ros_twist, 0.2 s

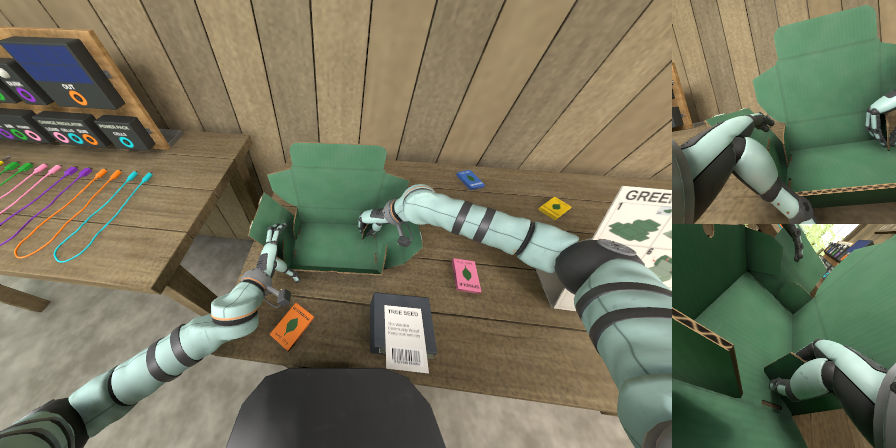R 534 -94 15, 8 1 -100, 43 90 4, 0, tips 16 37 104, 19 47 105, 2 44 105. L 439 109 63, 51 -53 -68, -86 -30 -41, 81, tips 13 31 89, 18 -110 90, 3 -111 91. Base. Head 0 44. Camera 147 1 559, 61 0 -79, 0 -100 0

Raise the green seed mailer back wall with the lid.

right_twist: {linear: {x: 0.000, y: 0.000, z: 0.000}, angular: {x: 0.00, y: 0.00, z: 0.00}}
right_gripper: {position: 0.000}
right_thumb: {thumb_x: 0.000, thumb_y: 0.000, thumb_z: 0.000}
right_index: {index_x: 0.000, index_y: 0.000, index_z: 0.000}
right_middle: {middle_x: 0.000, middle_y: 0.000, middle_z: 0.000}
left_twist: {linear: {x: 0.076, y: -0.006, z: 0.005}, angular: {x: -0.19, y: 0.53, z: -0.08}}
left_gripper: {position: 0.081}
left_thumb: {thumb_x: 0.000, thumb_y: 0.000, thumb_z: 0.000}
left_index: {index_x: 0.000, index_y: 0.000, index_z: 0.000}
left_middle: {middle_x: 0.000, middle_y: 0.000, middle_z: 0.000}
cmd_vel: {linear: {x: 0.000, y: 0.000}, angular: {z: 0.00}}
head: {pan: 0.00, tilt: 0.00}
